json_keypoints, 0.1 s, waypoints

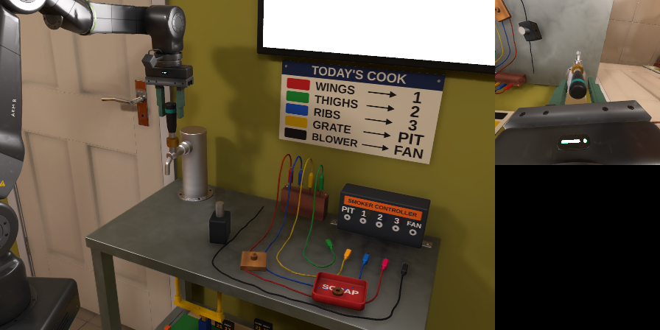R 493 -284 280, 0 0 -100, 24 97 0, 40. Camera -612 -515 596, 92 3 -38, 3 -100 1
{"arm": {"points": [492.8, -283.8, 399.6, 486.0, -312.7, 279.6, 500.2, -254.7, 279.7]}}

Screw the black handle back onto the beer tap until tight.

{"arm": {"points": [492.8, -283.8, 399.8, 494.8, -313.2, 279.7, 491.0, -253.6, 279.9]}}
